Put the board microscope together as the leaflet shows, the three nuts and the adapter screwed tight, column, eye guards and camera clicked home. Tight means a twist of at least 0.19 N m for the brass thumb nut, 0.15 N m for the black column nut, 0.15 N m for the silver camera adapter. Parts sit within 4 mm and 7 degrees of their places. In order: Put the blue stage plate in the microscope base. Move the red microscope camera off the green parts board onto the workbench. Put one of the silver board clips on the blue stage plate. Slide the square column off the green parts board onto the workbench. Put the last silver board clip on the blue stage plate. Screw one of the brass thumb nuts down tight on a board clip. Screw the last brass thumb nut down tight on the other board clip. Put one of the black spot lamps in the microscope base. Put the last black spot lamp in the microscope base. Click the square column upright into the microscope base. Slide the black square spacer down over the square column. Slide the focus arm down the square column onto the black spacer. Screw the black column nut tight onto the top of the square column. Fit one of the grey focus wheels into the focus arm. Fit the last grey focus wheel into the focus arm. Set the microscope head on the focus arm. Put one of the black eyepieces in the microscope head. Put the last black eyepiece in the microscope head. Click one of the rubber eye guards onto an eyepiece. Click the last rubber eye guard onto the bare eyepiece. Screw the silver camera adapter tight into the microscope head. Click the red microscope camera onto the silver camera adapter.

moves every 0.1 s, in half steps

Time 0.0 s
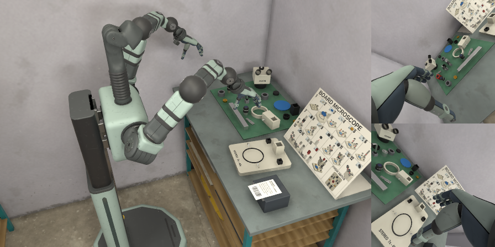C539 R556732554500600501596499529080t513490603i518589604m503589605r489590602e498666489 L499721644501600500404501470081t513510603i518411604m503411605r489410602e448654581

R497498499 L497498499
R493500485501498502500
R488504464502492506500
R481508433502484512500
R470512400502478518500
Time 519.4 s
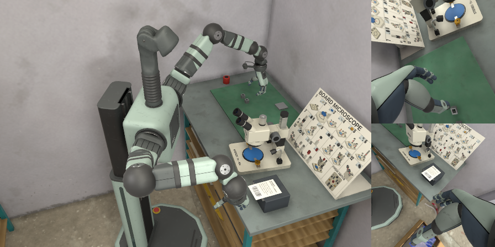C539 R525742432455588515583534544080t513490603i518589604m503590605r489590602e461683408 L578764632462588530432452556053t513493605i520428606m506428605r492466555e521676611

L480528601508412487500
L480528601509412489500
L477528600509412489500
L475528600510414486500
L473528599510414486500
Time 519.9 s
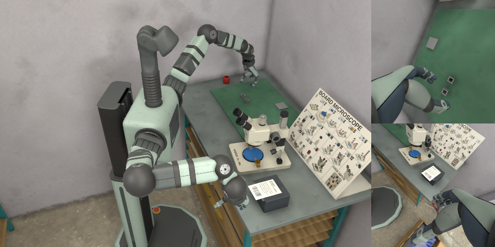C539 R525742432455588515583535544080t513490603i518589604m503590605r489590602e461683408 L572773659459591502410460482053t513493605i520428606m506428605r492466555e516683624

L469528600510416486500
L465528601512420486500
L459526601515422482500
L454524599517424482500
L450522594519426481500
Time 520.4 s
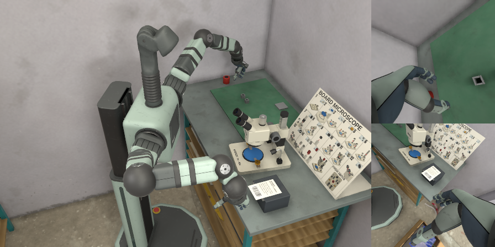C539 R525742432455588515583535544080t513490603i518589604m503590605r489590602e461683408 L564780684476596488440475424053t513493605i520428606m506428605r492466555e512694633

L451522589520430483500
L452520585520434483500
L456520579518438484500
L465514560515454487500
L475508540510470493500
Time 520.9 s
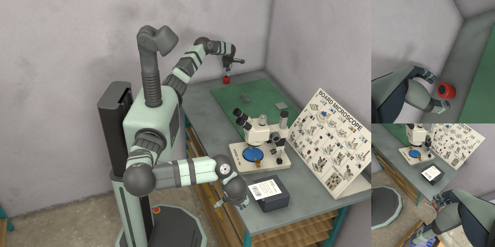C539 R525742432455588515583535544080t513490603i518589604m503590605r489590602e461683408 L553787708498600496495496400053t513493605i520428606m506428605r492466555e512706637

L487502519505484496500
hold
hold
hold
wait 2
L499498496
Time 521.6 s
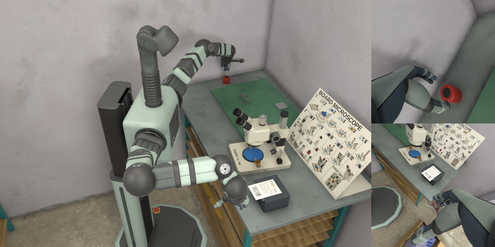C539 R525742432455588515583535544080t513490603i518589604m503590605r489590602e461683408 L551788711500600499504499400053t513493605i520428606m506428605r492466555e513708637

L498496494
L498496494
hold
hold
L497512499
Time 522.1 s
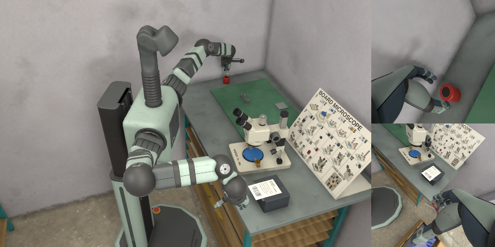C539 R525742432455588515583535544080t513490603i518589604m503590605r489590602e461683408 L551788711500600499504499400053t513493605i520428606m506428605r492466555e513707637

L497528499
L498540501502500499500
L498544501
L496538499
L497526499
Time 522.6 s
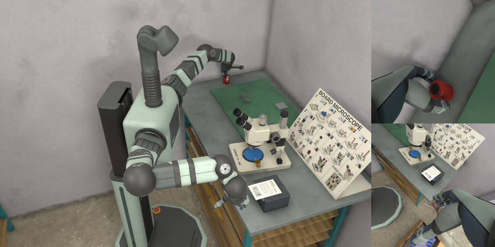C539 R525742432455588515583535544080t513490603i518589604m503590605r489590602e461683408 L551798711500600500504500400053t513493605i520428606m506428605r492466555e515714637

L497512499
hold
hold
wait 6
Lt500498500i500502500m500504500
Lt500496500i500504500m500505500
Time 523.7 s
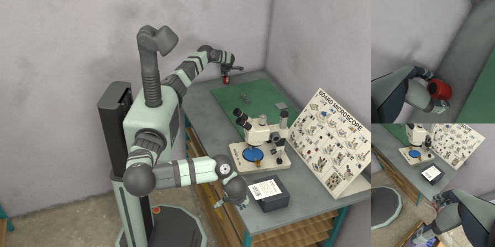C539 R525742432455588515583535544080t513490603i518589604m503590605r489590602e461683408 L551799711500600500504500400052t513493605i520428606m506428605r492466555e515716637

Lm500505500
Lt500497500i500504500m500505500
Lt500497500i500505500m500505500
Lt500497500i500505500m500505500
Lt499496500i500505500m500505500
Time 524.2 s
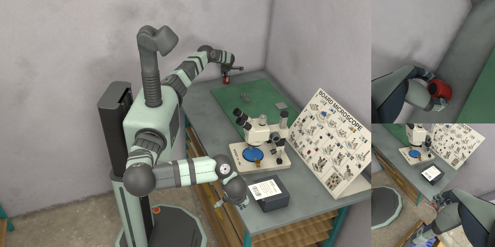C539 R525742432455588515583535544080t513490603i518589604m503590605r489590602e461683408 L551799711500600500504500400039t513488605i520436606m506437605r492466555e515716637

Lt499496500i500506500m499500500
Lt500500499i500506500m500499500
Lt501488498i500506499m500506498r500500499
Lt502476494i499510497m500512496r500500497
Lt502479495i499509497m500510497
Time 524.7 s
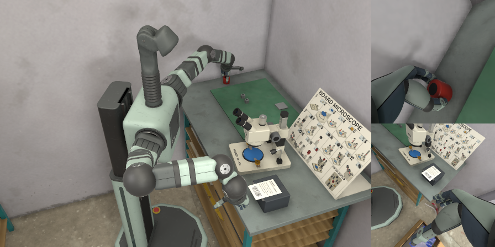C539 R525742432455588515583535544080t513490603i518589604m503590605r489590602e461683408 L551799711500600500504500400035t513487604i520439606m505439605r492466554e515716637

L496496499t502478495i499510497
Lt502477495i498511497m499510497r500500498
L497490497m499511497r500500498
L497478497t502476494i498512497r500500498
L499468498r500500498
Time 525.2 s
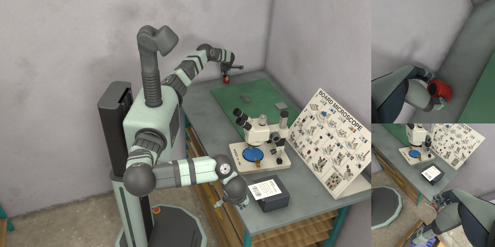C539 R525742432455588515583535544080t513490603i518589604m503590605r489590602e461683408 L551797711500600500504500400034t513486604i520439605m505439605r492466550e514714637

L499466498t502475493m500511496r500500498
L497474499t502472492i499514497m500513496r500500498
Lt503469490i499516496m500515495r500499498
hold
hold
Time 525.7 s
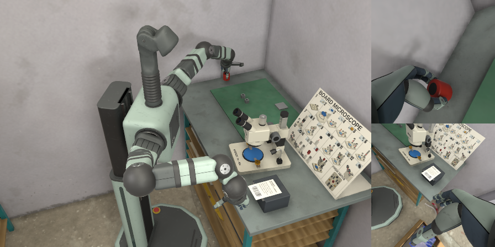C539 R525742432455588515583535544080t513490603i518589604m503590605r489590602e461683408 L551793711500600500504500400034t513485604i521439605m505439605r492465548e514711637

L513486488497502499500t502469490r500499499
L531474473495506497500
L555466449492512496500e510478491
L574462428490516495500e513470483
L586468414489520493500
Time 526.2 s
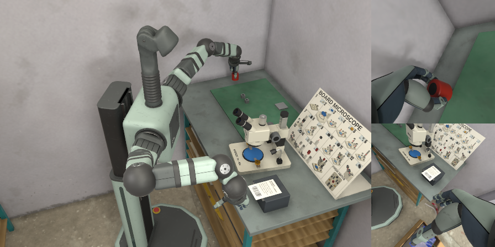C539 R525742432455588515583535544080t513490603i518589604m503590605r489590602e461683408 L563787701503600494496494400034t513485604i521439605m505439605r492464547e515706635

L587476405487522494500
L588482400487524494500
L586484401488524495500
L586484401488524495500
L588482400487524494500
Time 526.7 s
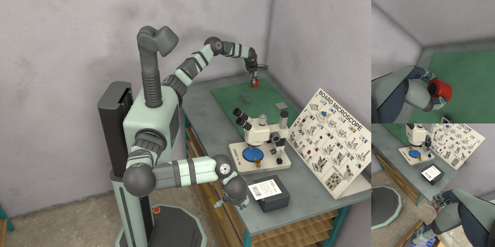C539 R525742432455588515583535544080t513490603i518589604m503590605r489590602e461683408 L587782675505598482474484405034t513485604i521439605m505439605r492464547e524700627

L586480401487524494500
L581478398489524493500
L563468389492526494500
L544456383494530496500
L525446381498534494500
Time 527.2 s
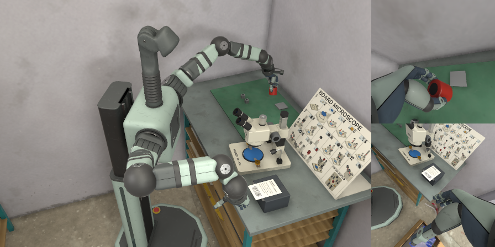C539 R525742432455588515583535544080t513490603i518589604m503590605r489590602e461683408 L608774642504596472448478418033t512485604i521439605m505439605r492464547e530695617

L512442379500536494500
L510438379500534494500
L510440379499534496500
L509442377499536496500t504470490i497516495m500516494r499499500
L509442377501536496500
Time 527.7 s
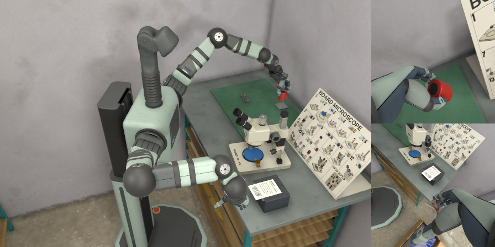C539 R525742432455588515583535544080t513490603i518589604m503590605r489590602e461683408 L611760612500596472425481437033t512485604i521439605m505439605r492464547e526681610

L501440380503536495500
L489442380503536495500
L463444384506538494500e476458476
L440448391512540492500
L423450399516540491500
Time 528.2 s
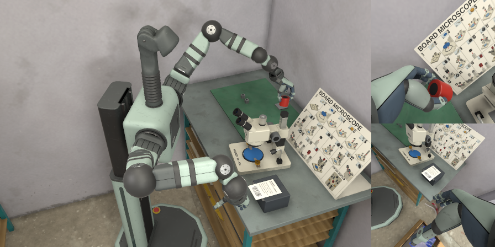C539 R525742431455588515583535544080t513490603i518589604m503590605r489590602e461683408 L602743577497598481405491470033t513485604i520439605m505439605r491464547e520669602

L416454401517540493500
L416454401517540493500
L418456402517540493500
L420462414517536493500
L426470431515530493500
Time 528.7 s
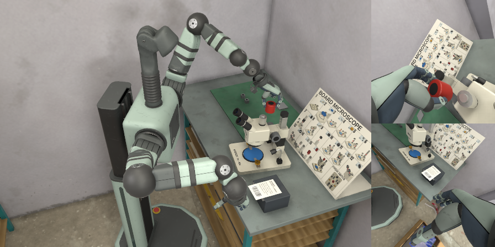C539 R525743431455588515583535544080t513490603i518589604m503590605r489590602e461683408 L582733553500600497400500502033t513485604i520439605m505439605r491464547e505657593

L446490456511520496500
L468506479506512498500e499500498
L486510494502506499500e509508510
hold
hold
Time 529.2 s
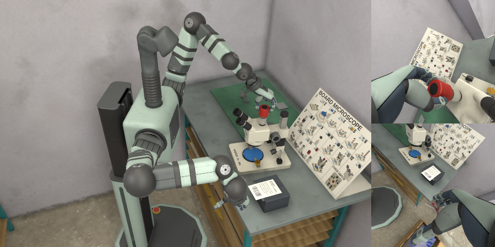C539 R525743431455588515583535544080t513490603i518589604m503590605r489590602e461683408 L575733547502600502401502513033t513485604i520439605m505439605r491464547e502655592

hold
L496496501
hold
hold
L499500504
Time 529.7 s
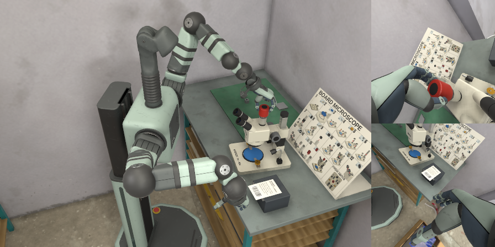C539 R525742431455588515583534544080t513490603i518589604m503590605r489590602e461683408 L574733547502600502401502512033t513485604i520439605m505439605r491464547e502655592

hold
hold
hold
L497502503497500497500
L497506505496500493500e509510520
L497506505496500495500e510508518
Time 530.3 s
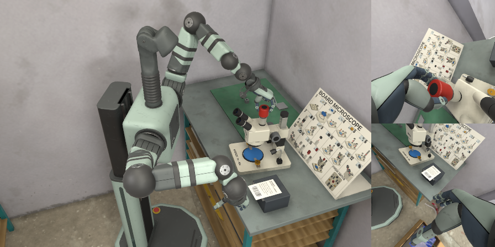C539 R525743431455588515583534544080t513490603i518589604m503590605r489590602e461683408 L574734547505600501401505512033t513485604i520439605m505439605r491464547e502656594

L497502503
hold
hold
L498498501499500498500
L498500501e509508510
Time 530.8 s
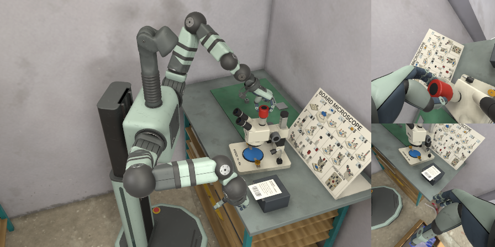C539 R525743431455588515583534544080t513490603i518589604m503590605r489590602e461683408 L574734547506600500401506512033t513485604i520439605m505439605r491464547e503656595

L496502501499500498500e515512514
L497504503e516510512
L499506503e515508508
L499504503e513508506
L499502503
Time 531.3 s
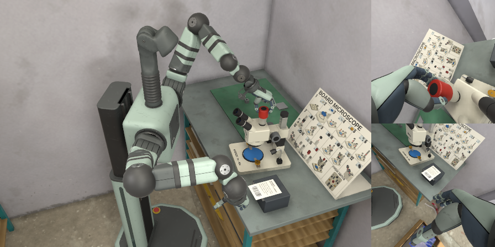C539 R525742431455588515583534544080t513490603i518589604m503590605r489590602e461683408 L574735547506600500401506512033t513485604i520439605m505439605r491464547e506659598

hold
hold
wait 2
Lt501469490i497516496m501515494
L499500503
hold
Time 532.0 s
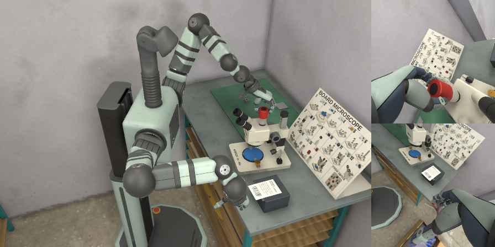C539 R525742431455588515583534544080t513490603i518589604m503590605r489590602e461683408 L574736547506600500401506512034t513485604i520439605m506439605r491464547e506659598

hold
L499500503
hold
L499500503
L499504503
L499510503
L499514503
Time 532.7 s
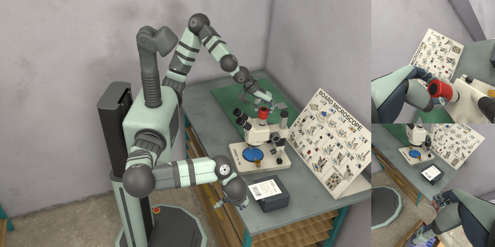C539 R525742431455588515583534544080t513490603i518589604m503590605r489590602e461683408 L574737547507600500401507512034t512485604i520439605m506439605r491464547e507659598

L499516503
L499516504
hold
Lt504469490
hold
L499514504
L499510504
L499504504
